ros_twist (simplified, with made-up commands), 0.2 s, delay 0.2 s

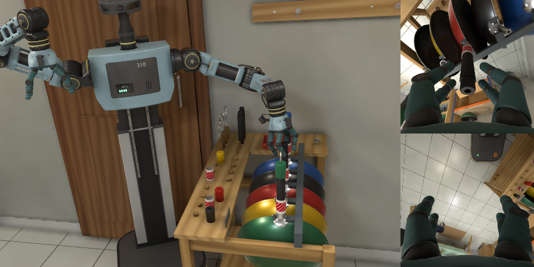R 370 -271 494, 0 0 -100, 0 100 0, 112, tips 19 -66 131, 19 66 131, -19 66 131, -19 -66 131. L 451 487 179, 18 11 -98, -49 87 0, 42, tips 19 29 131, 19 -29 131, -19 -29 131, -19 30 131. Base. Camera 1674 -39 847, -90 16 -40, 21 97 -8

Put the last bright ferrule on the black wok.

right_twist: {linear: {x: -0.002, y: -0.001, z: 0.000}, angular: {x: 0.00, y: 0.00, z: 0.00}}
right_gripper: {position: 0.112}
right_thumb: {thumb_x: 0.000, thumb_y: 0.000, thumb_z: 0.000}
right_index: {index_x: 0.000, index_y: 0.000, index_z: 0.000}
right_middle: {middle_x: 0.000, middle_y: 0.000, middle_z: 0.000}
right_ring: {ring_x: 0.000, ring_y: 0.000, ring_z: 0.000}
left_twist: {linear: {x: -0.073, y: 0.067, z: 0.109}, angular: {x: 0.01, y: -0.01, z: 0.19}}
left_gripper: {position: 0.042}
left_thumb: {thumb_x: 0.000, thumb_y: 0.000, thumb_z: 0.000}
left_index: {index_x: 0.000, index_y: 0.000, index_z: 0.000}
left_middle: {middle_x: 0.000, middle_y: 0.000, middle_z: 0.000}
left_ring: {ring_x: 0.000, ring_y: 0.000, ring_z: 0.000}
cmd_vel: {linear: {x: 0.000, y: 0.000}, angular: {z: 0.00}}
